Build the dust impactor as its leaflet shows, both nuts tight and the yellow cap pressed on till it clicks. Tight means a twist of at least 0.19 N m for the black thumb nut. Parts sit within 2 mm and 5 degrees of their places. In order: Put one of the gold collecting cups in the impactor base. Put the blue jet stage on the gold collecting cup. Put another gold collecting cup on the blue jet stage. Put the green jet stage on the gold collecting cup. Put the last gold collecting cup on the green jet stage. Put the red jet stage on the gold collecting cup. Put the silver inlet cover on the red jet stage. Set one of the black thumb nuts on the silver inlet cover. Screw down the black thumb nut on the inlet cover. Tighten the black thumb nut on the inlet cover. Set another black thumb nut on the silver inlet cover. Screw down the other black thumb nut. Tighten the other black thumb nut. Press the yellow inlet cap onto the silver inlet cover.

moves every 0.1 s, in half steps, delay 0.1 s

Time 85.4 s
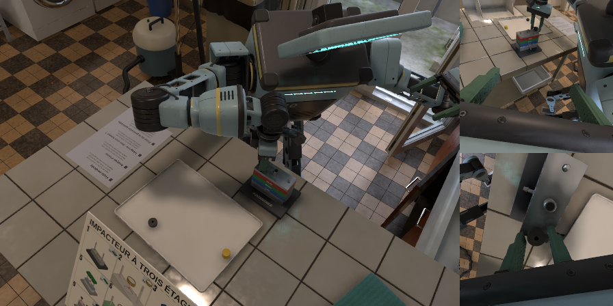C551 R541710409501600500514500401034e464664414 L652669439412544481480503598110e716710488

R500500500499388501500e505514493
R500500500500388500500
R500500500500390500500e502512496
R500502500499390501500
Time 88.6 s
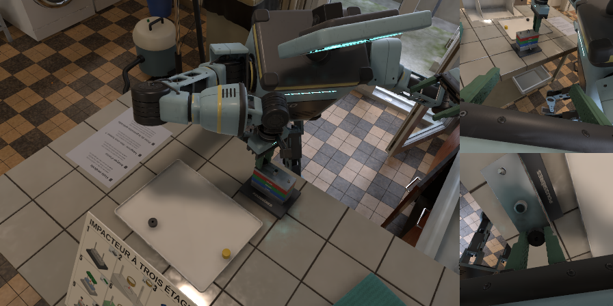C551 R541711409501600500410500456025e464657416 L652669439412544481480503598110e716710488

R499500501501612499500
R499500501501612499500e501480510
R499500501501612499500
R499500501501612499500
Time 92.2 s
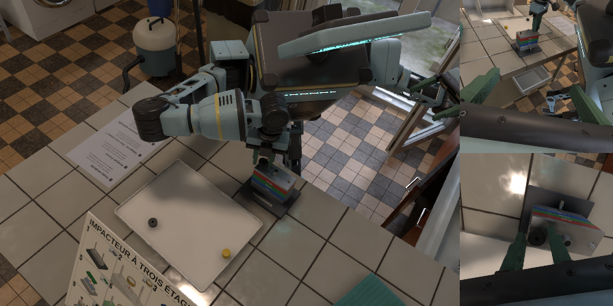C551 R541711409501600500600499500034e465671411 L652669439412544481480503598110e716710488

R500500500499426501500
R500500500499470501500
R500502500500494500500
R500500500500500500482
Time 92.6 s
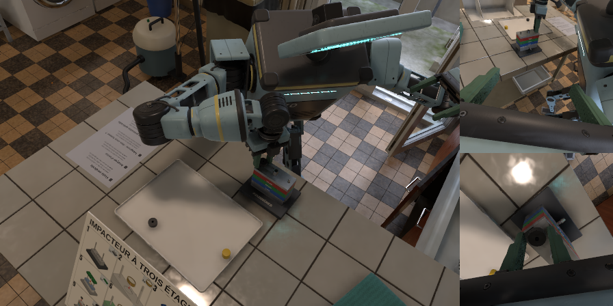C551 R541711409500600500590500543034e465672411 L652669439412544481480503598110e716710488

hold
hold
hold
R499500499500504500500
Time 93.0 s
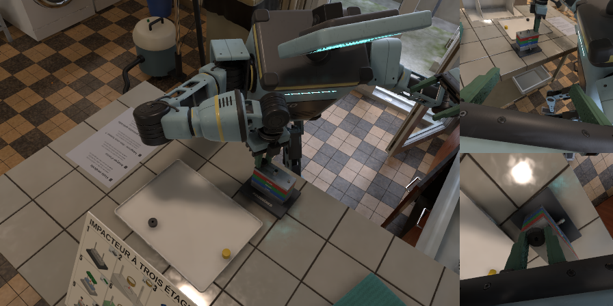C551 R541711409501600500590499543025e465672411 L653669439412544481480503598110e716710488

R499500499500538500500
R499500499500582500500
R499500499500606500500e497484506
R499500499501612499500
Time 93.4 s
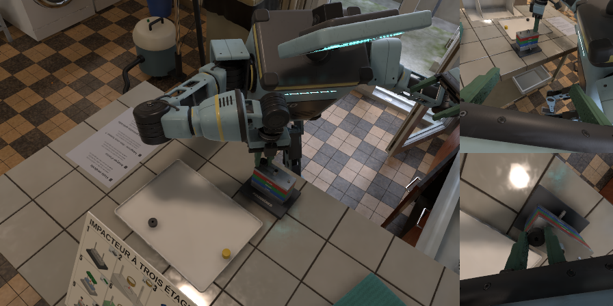C551 R541711409500600500600500495025e465670411 L653669439412544481480503598110e716710488

R499500499501612499500e492480510
R499500499501612499500
R497500500500614500500
R497500500500614500500
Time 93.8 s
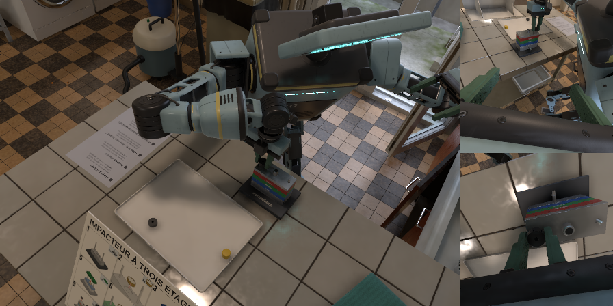C551 R541711409501600500563500422025e464667412 L653669439412544481480503598110e716710488

R497500500500612500500e497480508
R497500500501612499500
R497500500501614499500
R497500500500614500500e498484507
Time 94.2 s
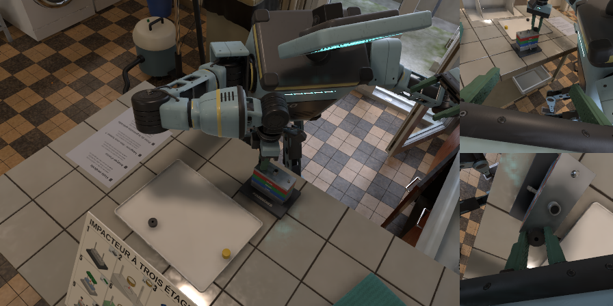C551 R541711409501600500485500401025e464664414 L653669439412544481480503598110e716710488

R497500500501612501500
R497500500503612500500e500480508
R499500501503614500500
R499500501501612499500
